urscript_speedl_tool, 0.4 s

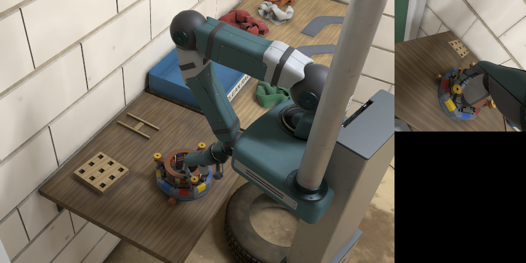R 46 1110 958, 0 100 0, -88 0 48, 20, tips 14 28 124, 25 65 126, 7 63 125. Base. Camera 1214, 3 68 73, 100 -5 0

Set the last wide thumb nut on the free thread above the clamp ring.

speedl(in_tool([0.000, 0.000, 0.000, 0.00, 0.00, 0.00]), a=5)
rq_move(156)
set_thumb([0.000, -0.017, 0.001])
set_index([-0.001, 0.017, 0.001])
set_middle([0.000, 0.023, 0.000])
set_base([0.000, 0.000, 0.000])
